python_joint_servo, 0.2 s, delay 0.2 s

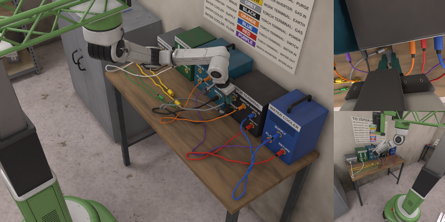R joints -29 50 78 103 -34 -96 -55, 796 -206 959, 35 -3 -94, -9 -100 0, 14. Torso joints 543. Base. Camera -205 -1037 2085, 45 58 -68, 78 -63 -2
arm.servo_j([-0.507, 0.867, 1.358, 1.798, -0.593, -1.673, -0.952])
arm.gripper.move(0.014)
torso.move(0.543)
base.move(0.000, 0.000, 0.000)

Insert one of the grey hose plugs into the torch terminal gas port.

arm.servo_j([-0.480, 0.884, 1.335, 1.739, -0.600, -1.645, -0.933])
arm.gripper.move(0.000)
